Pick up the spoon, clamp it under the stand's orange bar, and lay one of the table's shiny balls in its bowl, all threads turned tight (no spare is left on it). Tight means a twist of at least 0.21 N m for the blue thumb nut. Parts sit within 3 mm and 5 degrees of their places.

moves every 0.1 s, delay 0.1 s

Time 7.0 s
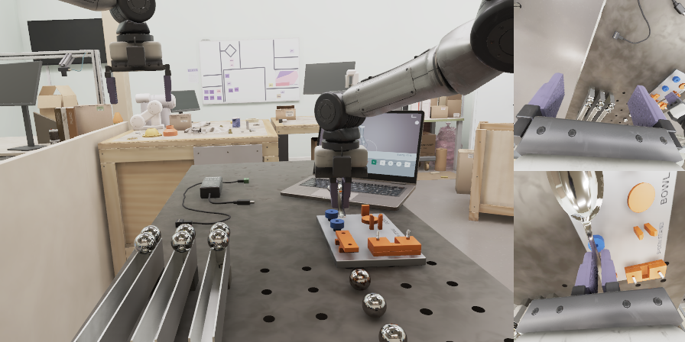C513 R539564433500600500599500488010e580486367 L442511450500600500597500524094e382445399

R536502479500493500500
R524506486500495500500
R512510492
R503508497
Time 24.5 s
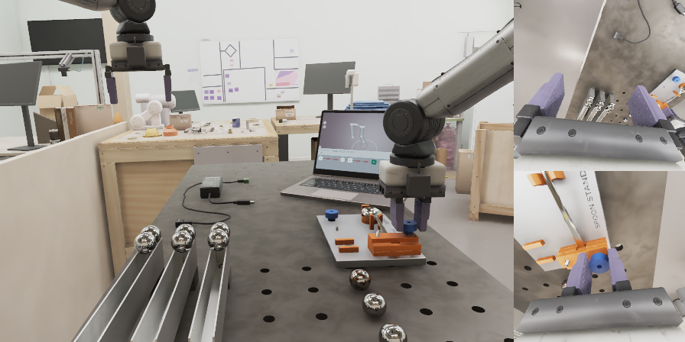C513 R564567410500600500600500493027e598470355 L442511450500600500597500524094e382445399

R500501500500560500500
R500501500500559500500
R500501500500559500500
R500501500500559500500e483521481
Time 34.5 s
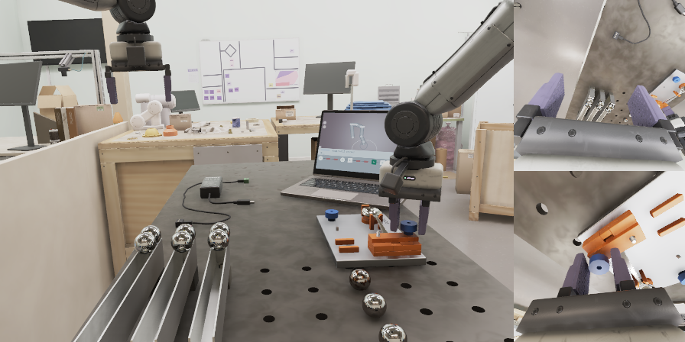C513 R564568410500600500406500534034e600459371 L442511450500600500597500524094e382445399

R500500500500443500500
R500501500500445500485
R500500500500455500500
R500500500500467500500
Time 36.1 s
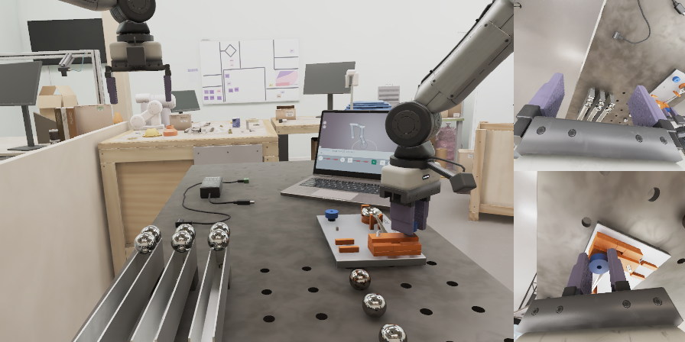C513 R564568410500600500416500446026e599457375 L442511450500600500597500524094e382445399

R500500500500556500500
R500500500500557500500
R500500500500556500500
R500500500500557500500
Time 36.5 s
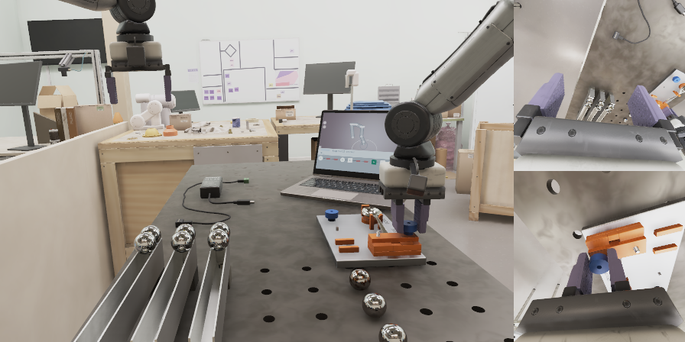C513 R564568410500600500400500510026e600459372 L442511450500600500597500524094e382445399

R500500500500558500500
R500500500500557500500
R499500500500557500500
R499500500500557500500
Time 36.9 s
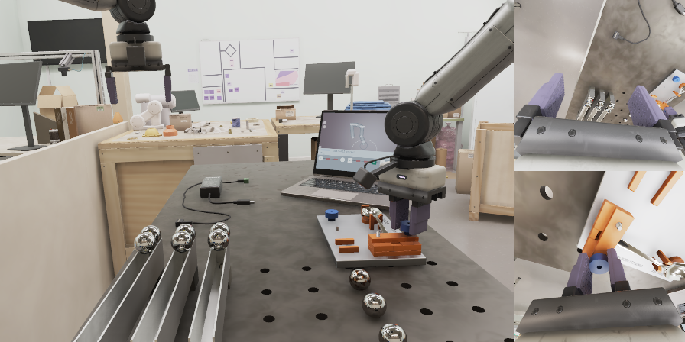C513 R564568410500600500450500587026e600461368 L442511450500600500597500524094e382445399

R499500500500557500500
R499500500500557500500
R499500500500556500500
R499500500500557500500
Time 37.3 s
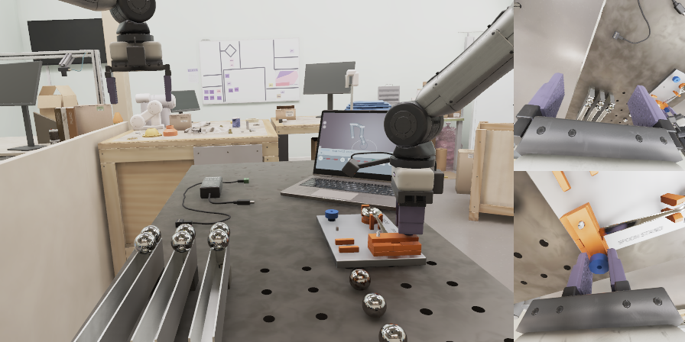C513 R564568410500600500531500595026e600464365 L442511450500600500597500524094e382445399

R499500500500557500500
R499500500500557500500
R499500500500557500500
R500500500500557500500
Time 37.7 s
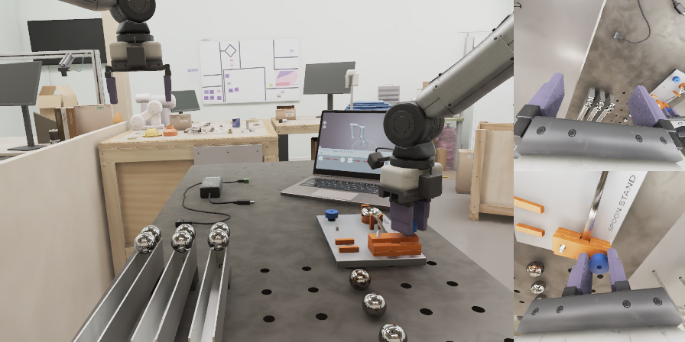C513 R564568410500600500592500540026e599467360 L442511450500600500597500524094e382445399

R500500500500556500500
R500500501500557500500
R500500501500557500500
R500500500500557500500
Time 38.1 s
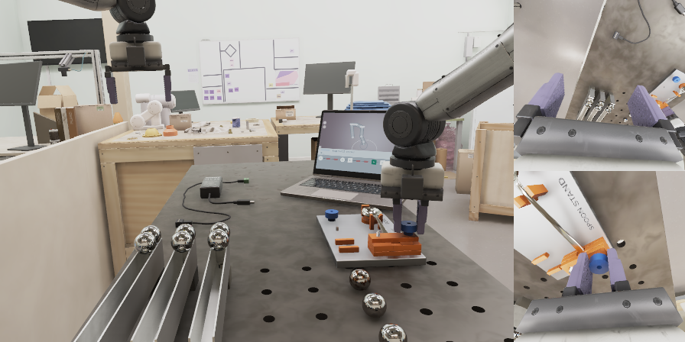C513 R564568410500600500591500458026e597472353 L442511450500600500597500524094e382445399

R500500500500556499500
R500500500500556499500e487517483
R500500500500557500500
R500500500500555500510
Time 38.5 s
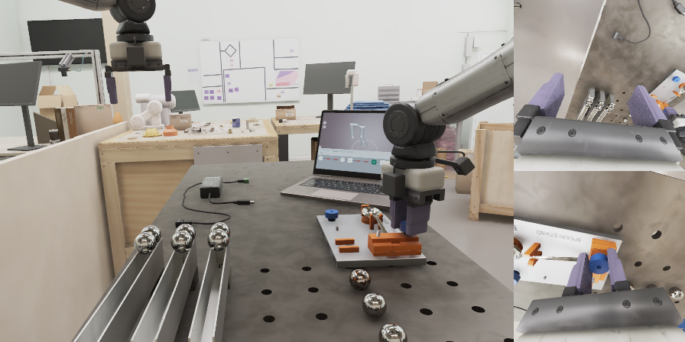C513 R564568410500600500529500404026e592480345 L442511450500600500597500524094e382445399

R500500500500546500508
R500500500500531500500
R500500500500510500500
R500500500500489500500e507494506
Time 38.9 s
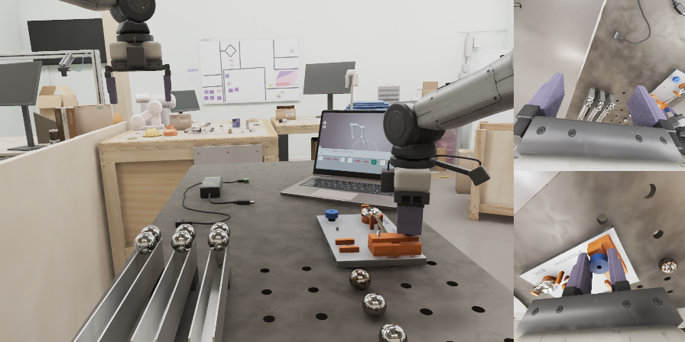C513 R564568410500600500464500407030e585487339 L442511450500600500597500524094e382445399

R500500501500467500500
R500499501500451500500
R499500500500444500500
R500500500500443500500
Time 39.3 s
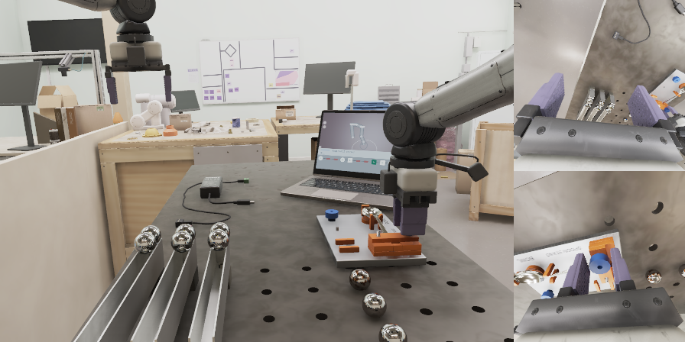C513 R564568410500600500504500400034e590482343 L442511450500600500597500524094e382445399

R500500500500443500500
R500499500500444500500
R500500500500444500500
R500500500500443500500
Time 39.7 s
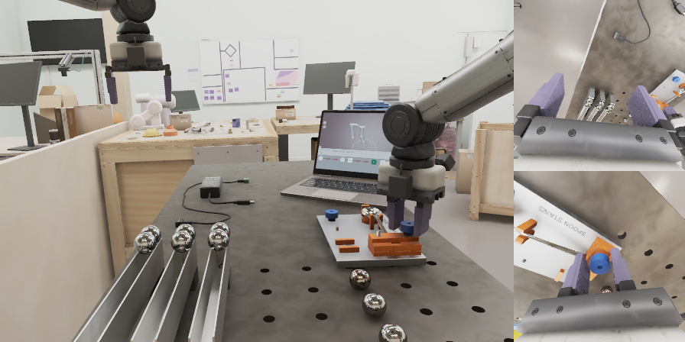C513 R564568410500600500577500437034e595474351 L442511450500600500597500524094e382445399

R500500499499443500500
R500499500499443500500
R500499500500443500500
R500500500500443500500
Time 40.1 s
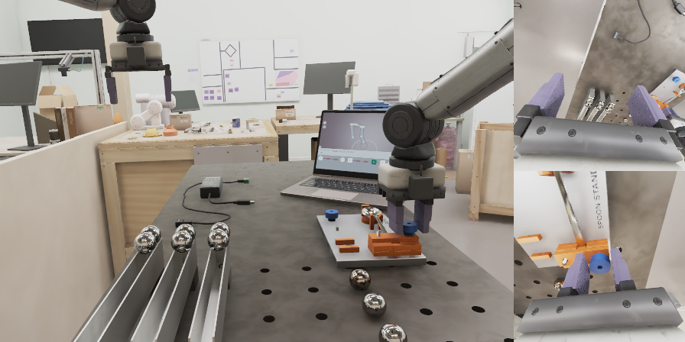C513 R564568410500600500600500505034e598469358 L442511450500600500597500524094e382445399

R500500500500444500500
R500500501500443500500
R500500500500443500500
R500500500500444500500
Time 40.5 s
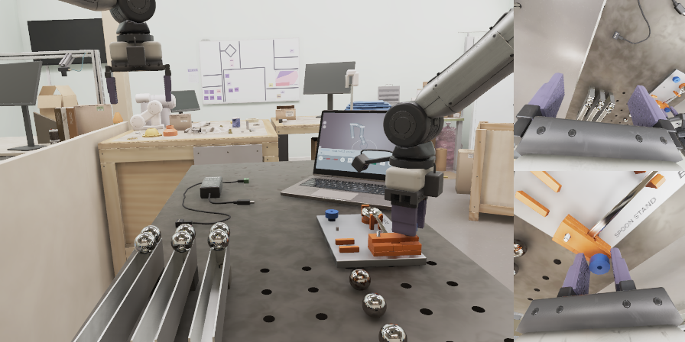C513 R564568410500600500554500584034e599465363 L442511451500600500597500524094e382445399

R500500500499443500500
R500500500499443500500
R500500500500443500500
R500500500500444500500
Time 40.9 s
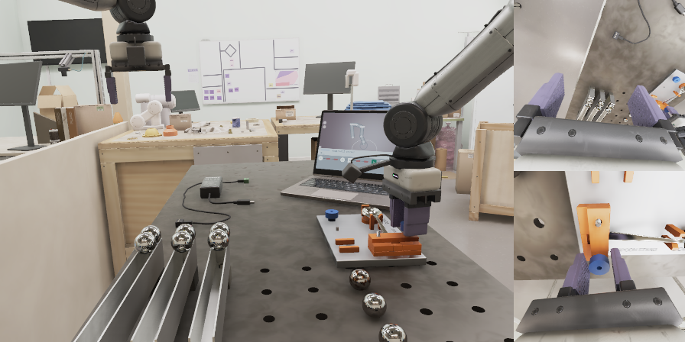C513 R564568410500600500473500596034e600462368 L442511450500600500597500524094e382445399

R500500500500444500500
R500499500500443500500
R500499500500443500500
R500500500500443500500
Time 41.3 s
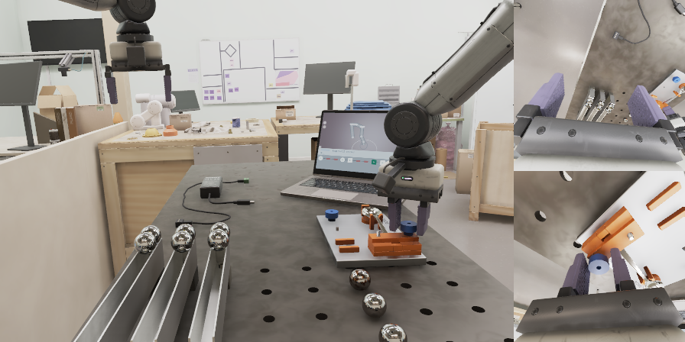C513 R564568410500600500411500545034e600459371 L442511450500600500597500524094e382445399

R500500500500443500500
R500500500500445500485
R500500500500455500500
R500500500500467500500
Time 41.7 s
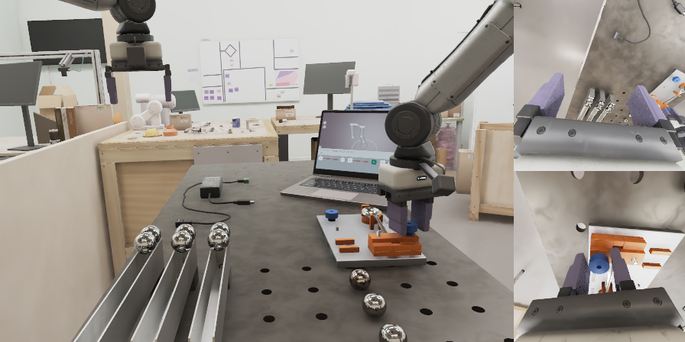C513 R564568410500600500407500464034e599457374 L442511450500600500597500524094e382445399

R500500500499482500500
hold
hold
hold
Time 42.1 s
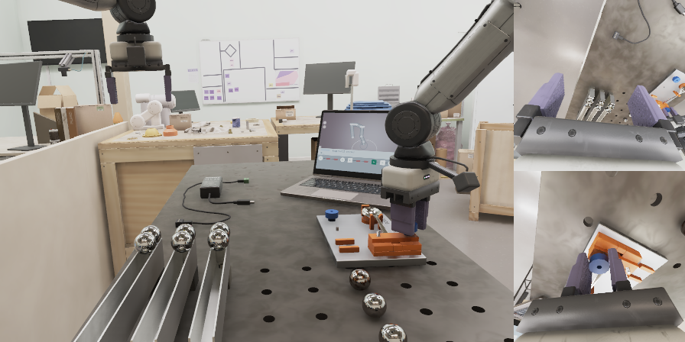C513 R564568410500600500422500437027e599457375 L442511450500600500597500524094e382445399

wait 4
R499500499
hold
hold
R499500499500508501500
R499500499500518501500
R499500499500534500500
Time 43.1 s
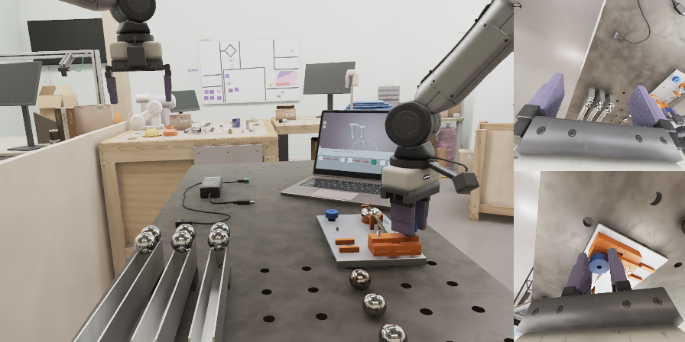C513 R564568410500600500420500441027e599457375 L442511451500600500597500524094e382445399

R499500499500548500500
R499500499500556500500
R499500499500558500500
R499500499500558500500
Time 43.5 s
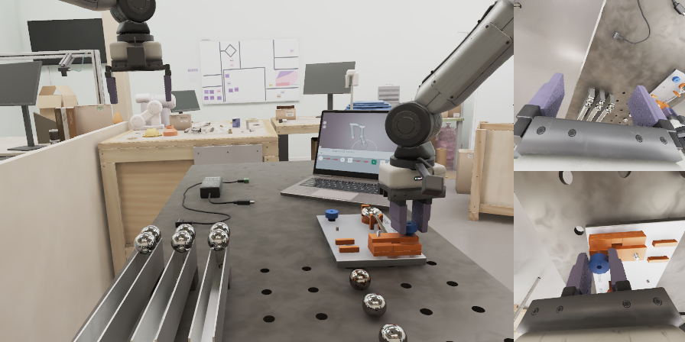C513 R564568410500600500400500500027e600458373 L442511451500600500597500524094e382445399

R499500499500557500500
R499500499500557500500
R499500499500558500500
R499500499500558500500
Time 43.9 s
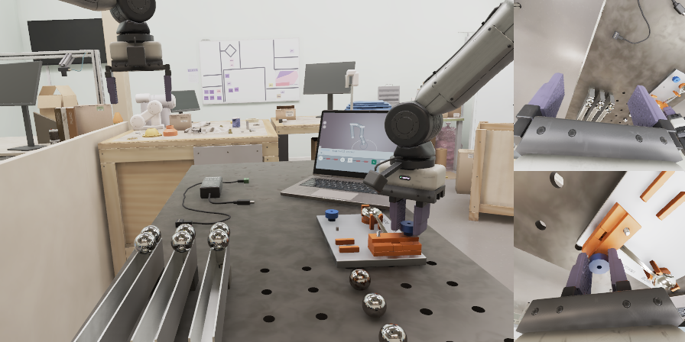C513 R564568410500600500425500566027e600460370 L442511451500600500597500524094e382445399

R499500499500558500500
R499500499500558500500
R499500499500557500500
R499500499500557500500
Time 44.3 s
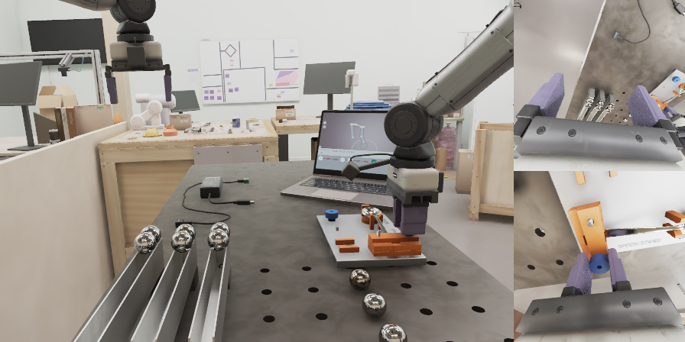C513 R564568410500600500501500600027e600463366 L442511451500600500597500524094e382445399

R499500499500558500500
R499500499500558500500
R499500499500558500500
R499500499500557500500
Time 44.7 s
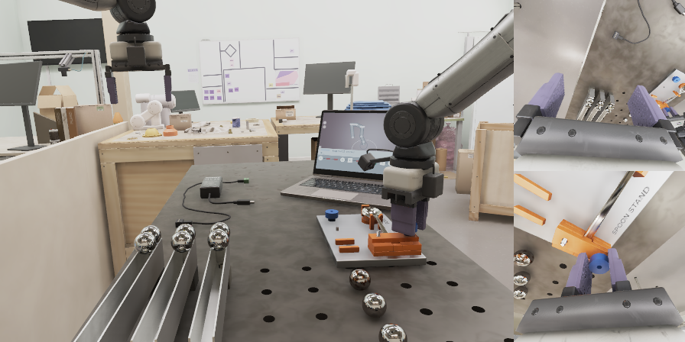C513 R564568410500600500574500567027e599466361 L442511451500600500597500524094e382445399

R499500499500557500500
R499500500500557500500
R499500500500558500500
R499500500500558500500
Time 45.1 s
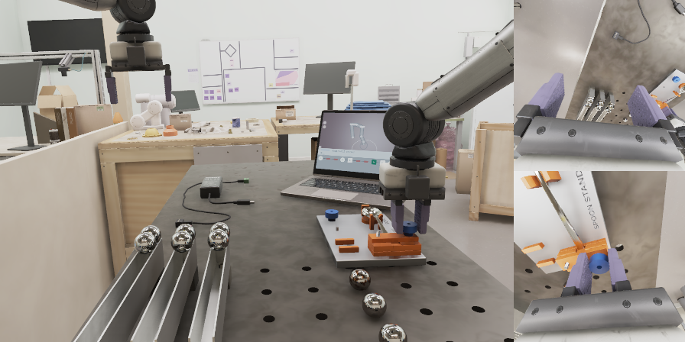C513 R564568410500600500598500479027e597471356 L442511450500600500597500524094e382445399

R499500500500557500500
R499500500500557500500
R500500500500558500500
R500500500500558500500
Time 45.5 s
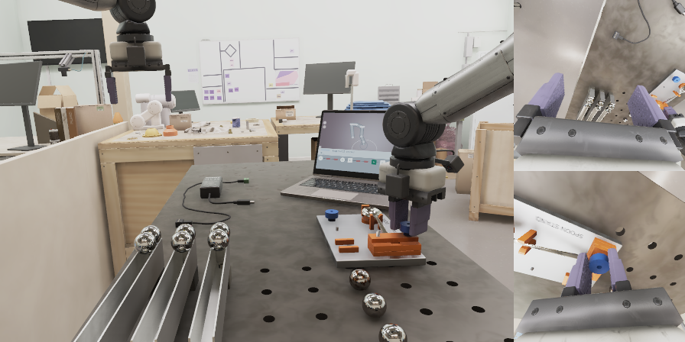C513 R564568410500600500550500413027e594477348 L442511450500600500597500524094e382445399

R500500500500556500510e483519482
R500500500500546500506
R500500500500532500500
R500501499500510500500
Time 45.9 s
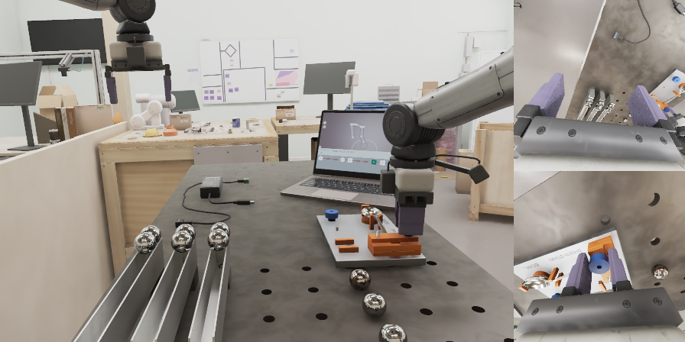C513 R564568410500600500475500403032e587485340 L442511450500600500597500524094e382445399

R500501500500489500500
R501500501500466500500
R500499501500449500500
R500499500500441500500e520477522
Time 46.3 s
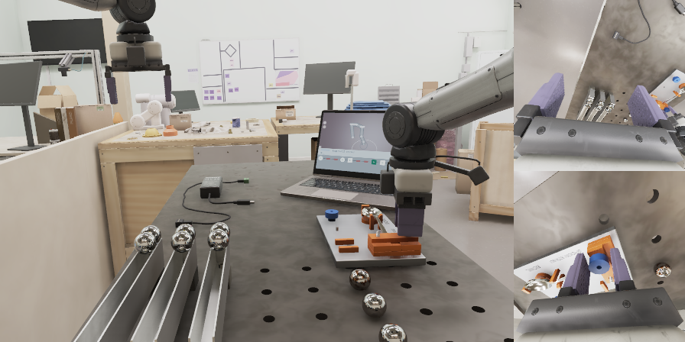C513 R564568410500600500477500403033e588484341 L442511450500600500597500524094e382445399

R500500500500439500500
R501500500500440500500
R500500500500440500500
R500499500500440500500
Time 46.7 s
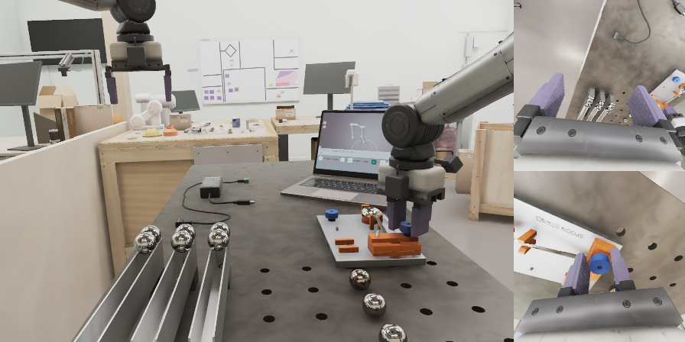C513 R564568410500600500568500426033e595475350 L442511450500600500597500524094e382445399

R500499500500440501500
R500500500499440501500
R500500500500440500500
R500500500500440500500
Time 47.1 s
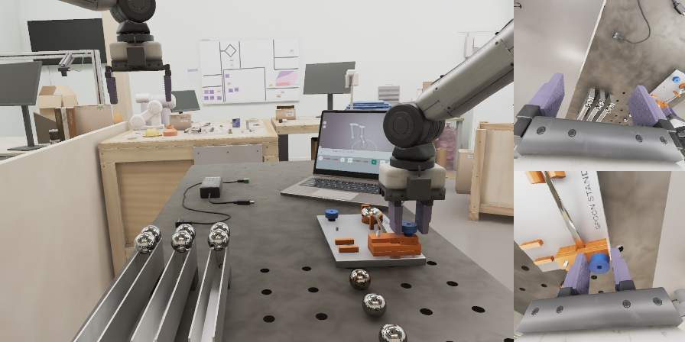C513 R564568409500600500600500506033e598469358 L442511450500600500597500524094e382445399

R500500500500440500500
R500499501500440500500
R500499500500440500500
R500500500500440500500
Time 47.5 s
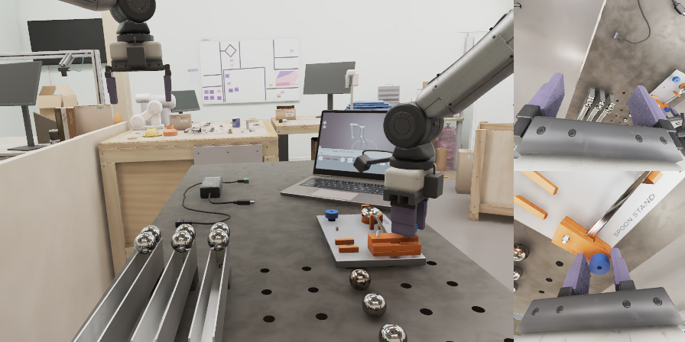C513 R564568410500600500567500574033e599465363 L442511450500600500597500524094e382445399

R500500500500440500500
R500500500500440500500
R500500500500440500500
R500500500500439500500
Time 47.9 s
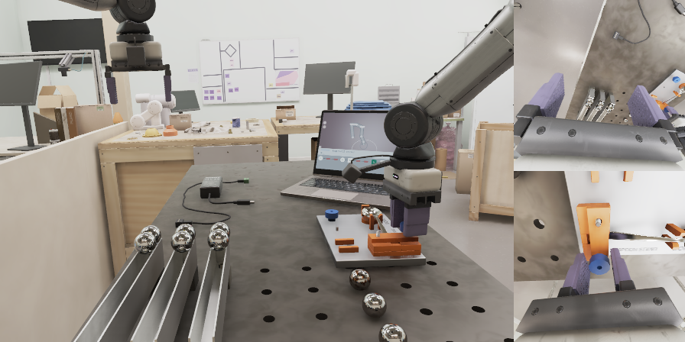C513 R564568410500600500474500596033e600461368 L442511450500600500597500524094e382445399

R500500500500442500485
R500500500500453500500
R500500500500467500500
R500500500500483500500
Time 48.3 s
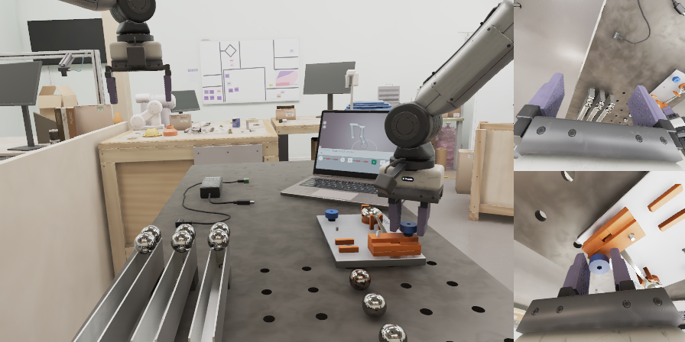C513 R564568410500600500411500546032e600459371 L442511450500600500597500524094e382445399

R500500500500494500500
hold
hold
R500500500500500500490
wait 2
R500500500500508500500
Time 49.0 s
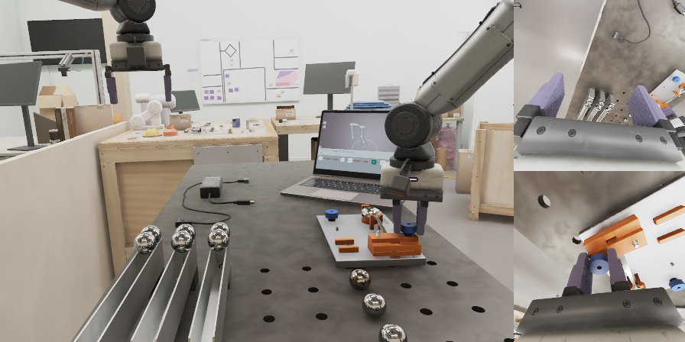C513 R564568410500600500405500532025e600459372 L442511450500600500597500524094e382445399

R500500500500518500500
R500500500500536500500
R500500500500552500500
R500500500500559500500
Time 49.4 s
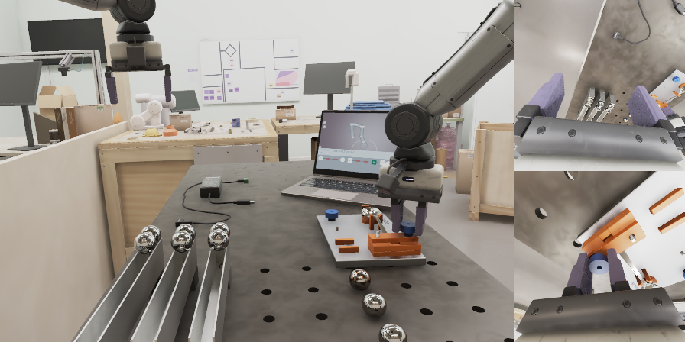C513 R564568410500600500418500557025e600460371 L442511450500600500597500524094e382445399

R500500500500561500500
R500500500500561500500
R500500500500561500500
R500500500500561500500
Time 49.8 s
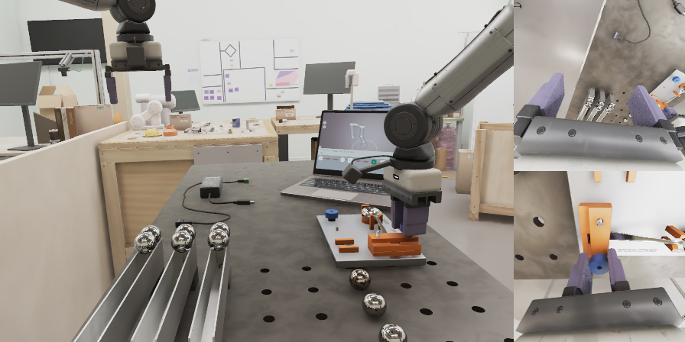C513 R564568410500600500481500598025e600462367 L442511450500600500597500524094e382445399

R500500500500560500500
R500500500500561500500
R500500500500560500500
R500500500500561500500
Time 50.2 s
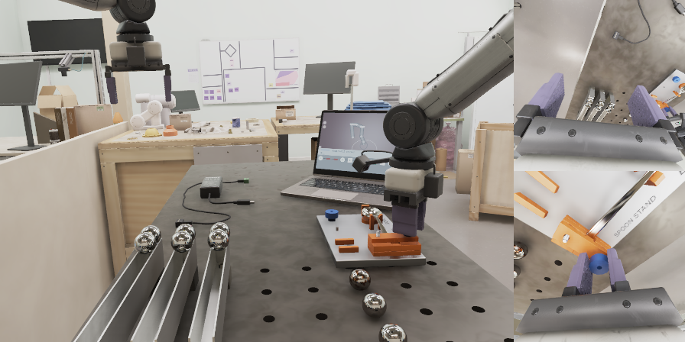C513 R564568410500600500573500568025e599466362 L442511450500600500597500524094e382445399

R500500500500559500500
R500500500500546500500
R500500500500533500500
R500500500500528500500
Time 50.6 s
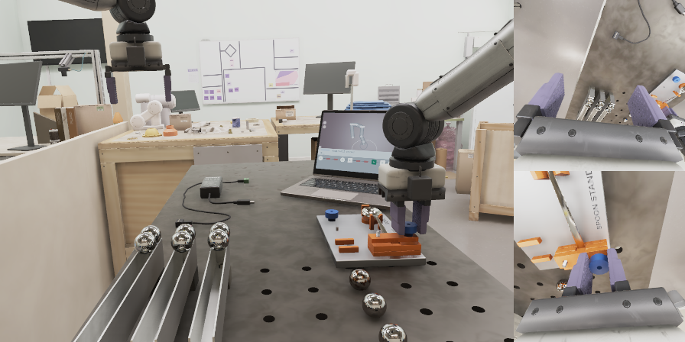C513 R564568410500600500600500495025e598470357 L442511450500600500597500524094e382445399

R500500500500527500500
R500500500500526500500
R500500500500526500500
R500500500500527500500
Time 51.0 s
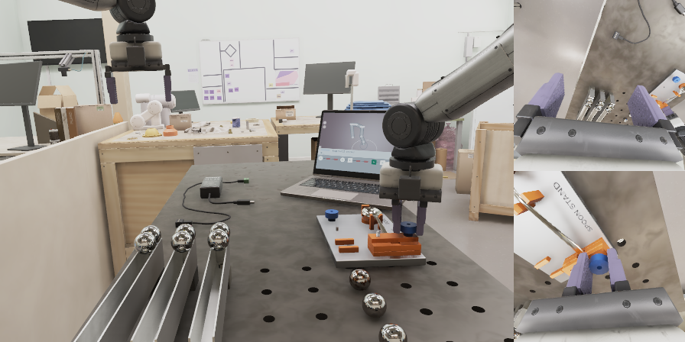C513 R564568410500600500590500457025e596472354 L442511450500600500597500524094e382445399

R500500500501527500500
R500500500501525500500
R500500500500523500500e497504495
R500500500500515500500
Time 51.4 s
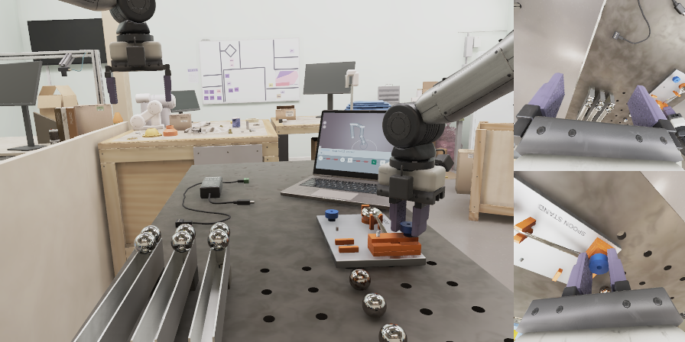C513 R564568410500600500572500431026e595475350 L442511450500600500597500524094e382445399

hold
hold
R500500500500515500500
R500500500500528500500
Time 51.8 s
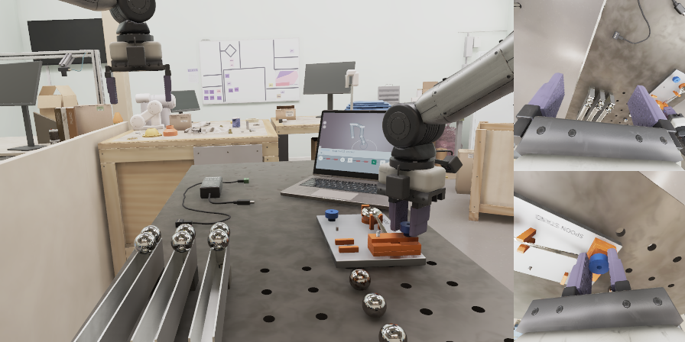C513 R564568410500600500561500421026e595476350 L442511450500600500597500524094e382445399

R500500500500533500500
R500500500500533500500
R500500500500533500500
R500500500500533500500
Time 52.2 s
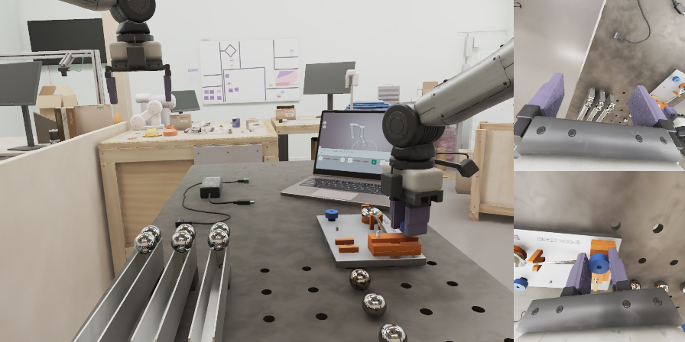C513 R564568410500600500522500402028e592480346 L442511450500600500597500524094e382445399

R500500500500533500500
R500500500500529500490
R500500500500519500490
hold
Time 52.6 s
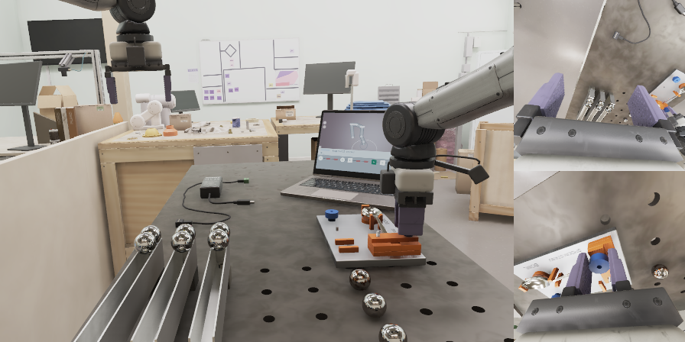C513 R564568410500600500477500403027e587485341 L442511450500600500597500524094e382445399

hold
R500500500500502499500
hold
R500500500500501500500
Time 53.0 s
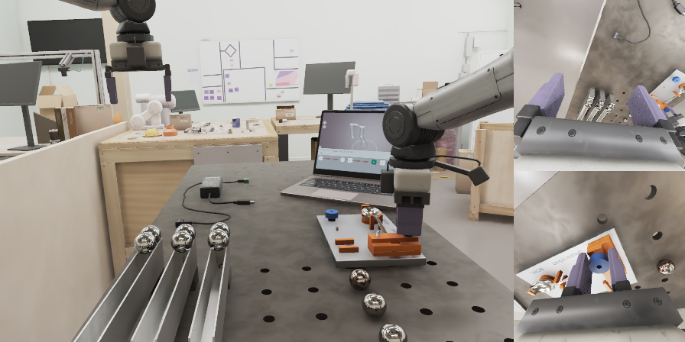C513 R564568410500600500471500404027e586486340 L442511450500600500597500524094e382445399

hold
hold
R500500500500501500510
R500500500500501500506
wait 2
R500499499
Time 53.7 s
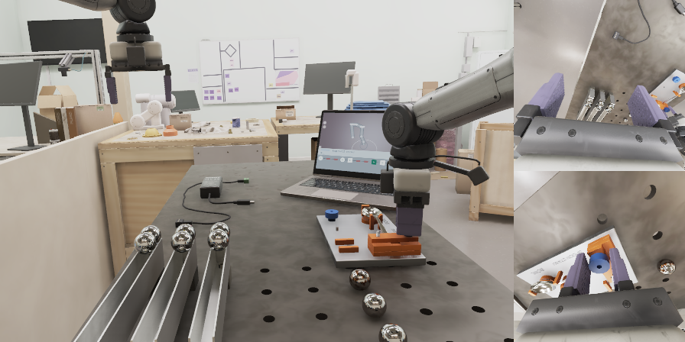C513 R564568410500600500470500405036e586486340 L442511450500600500597500524094e382445399

R500492500500499500500e507494500
R499485502500496500500e510490503
R494487511500481500500
R487493520500464500503
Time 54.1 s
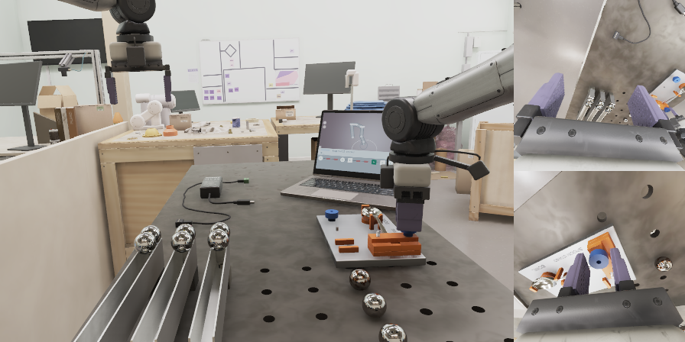C513 R564565410500600500472500404033e588484340 L442511450500600500597500524094e382445399

R484497527500453500500
R483499528500449500505
R483500527500449501500
R482500527500449501500
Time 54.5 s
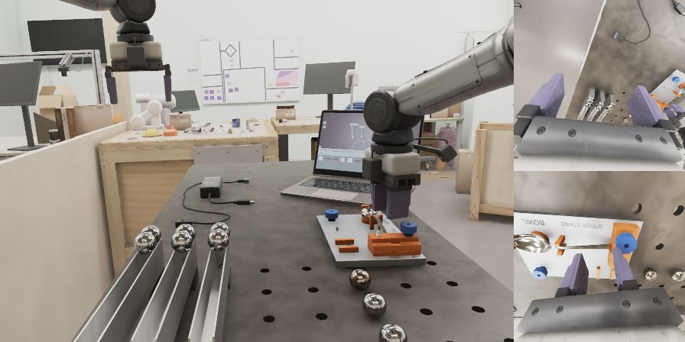C513 R557563420500600500534500406038e589481353 L442511451500600500597500524094e382445399

R483499528500448500500
R482499528500448500503
R482500528500448500500
R482500528500448500500
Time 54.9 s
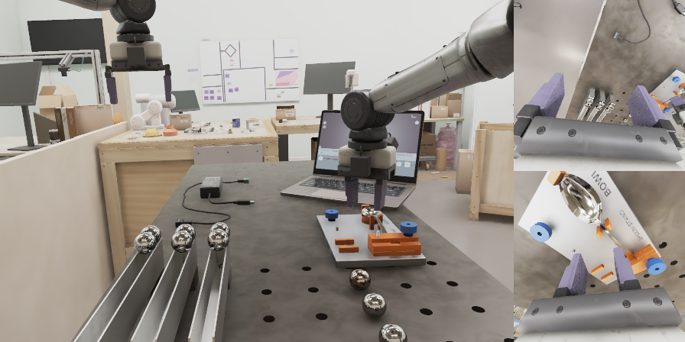C513 R550563431500600500590500456041e585481367 L442511450500600500597500524094e382445399

R482500527500448500500
R483500527500449500503
R484504526500452500500
R485508523500458500500
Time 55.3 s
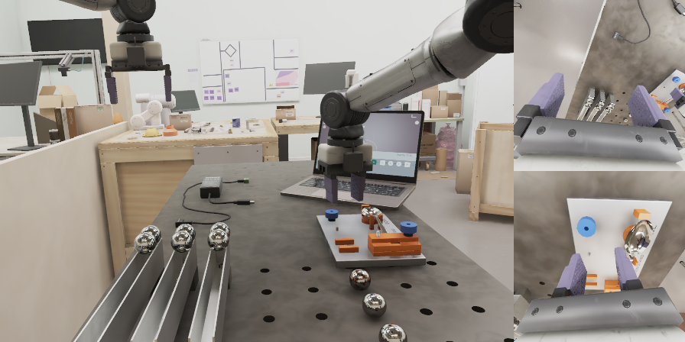C513 R542564443500600500595500530044e579481380 L442511450500600500597500524094e382445399

R490513514500473500500
R496515505500488500500
R500510500
hold
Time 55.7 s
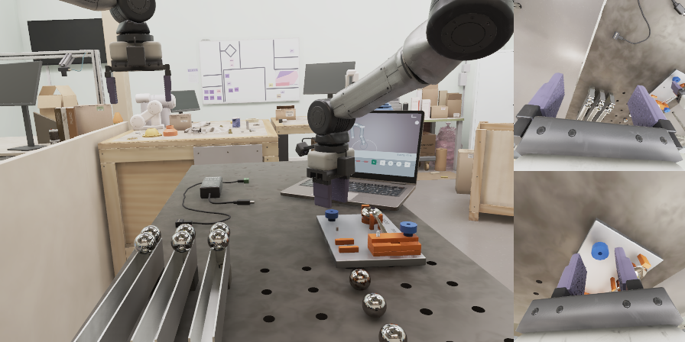C513 R538568449500600499575500566044e571483386 L442511451500600500597500524094e382445399

hold
hold
hold
hold
R500506500
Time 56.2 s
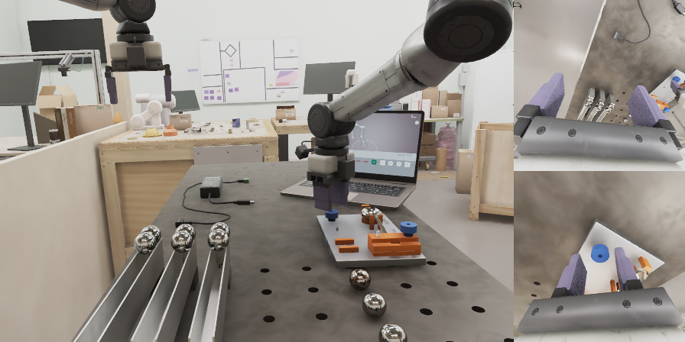C513 R538569450500600500575500567044e571483386 L442511450500600500597500524094e382445399

R500512500500500500493
R500514500
R500511500
R500506500
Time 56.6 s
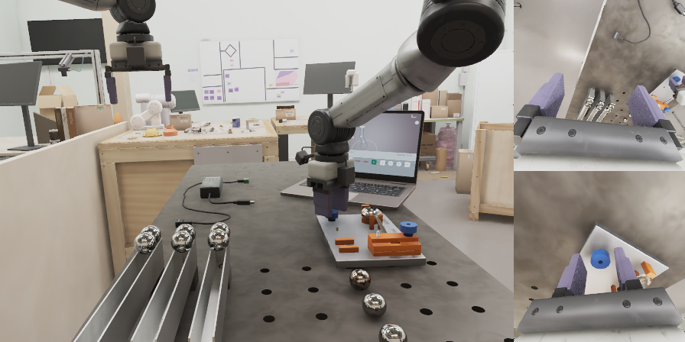C513 R538573450500600500575500567039e568485387 L442511450500600500597500524094e382445399

hold
hold
R500500500500500500481
hold
